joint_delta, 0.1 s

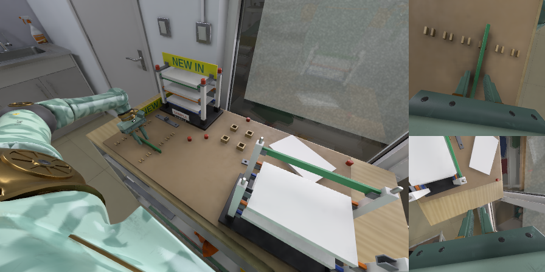R joints 96 60 -61 123 -142 129 102, 446 -271 353, 42 0 -91, 91 2 42, 16. L joints 33 77 -45 66 133 -91 -84, 366 573 36, 0 -34 -94, -100 -1 0, 30. Torso joints 371. Base. Head 34 45. Camera 122 46 560, 58 40 -71, 57 -82 0

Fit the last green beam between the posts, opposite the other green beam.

L498495500496496504496500 B500500500
